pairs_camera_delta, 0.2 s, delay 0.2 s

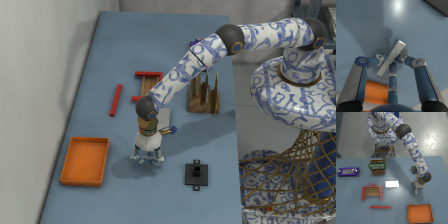R -66 163 1594, -1 70 72, -15 71 -69, 15, tips 0 -19 146, 10 9 144, -10 8 144. Base. Camera 1296, 0 -70 -71

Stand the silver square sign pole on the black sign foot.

position x=+0 y=-4 z=-4 rotation rx=+0.1 ry=+0.1 rz=-0.1 grip=-15 thumb thumb_x=+0 thumb_y=+7 thumb_z=-3 index index_x=+0 index_y=-4 index_z=+0 middle middle_x=-1 middle_y=-4 middle_z=+0
